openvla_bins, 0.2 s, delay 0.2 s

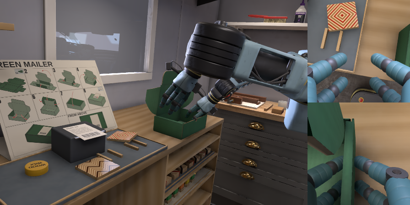R 182 73 1154, -56 64 52, 58 -14 80, 5, tips 19 -21 130, 19 1 130, -19 1 129, -19 -23 130. L 54 13 831, -50 78 39, 43 -16 89, 30, tips 18 23 131, 19 -23 131, -19 -23 131, -19 23 131. Base. Camera 1226, 8 -97 -22

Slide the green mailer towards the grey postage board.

129 128 128 128 128 128 0 128 129 127 128 127 127 128 127 127 128 129 127 129 128 128 128 128 128 68 128 128 128 128 128 128 128 128 128 128 128 128 138 144 128
